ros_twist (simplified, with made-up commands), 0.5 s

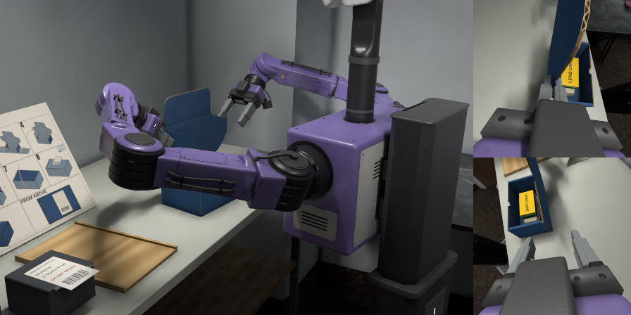R 556 -160 1008, -2 77 -64, 100 2 -1, 68. L 529 134 1011, 1 -77 -64, -100 -3 1, 7. Base. Camera -559 1136 1475, 61 -72 -33, -76 -65 1

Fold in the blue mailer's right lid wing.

right_twist: {linear: {x: 0.015, y: 0.075, z: -0.001}, angular: {x: 0.00, y: 0.00, z: 0.00}}
right_gripper: {position: 0.068}
left_twist: {linear: {x: 0.000, y: 0.000, z: 0.000}, angular: {x: 0.00, y: 0.00, z: 0.00}}
left_gripper: {position: 0.000}
cmd_vel: {linear: {x: 0.000, y: 0.000}, angular: {z: 0.000}}
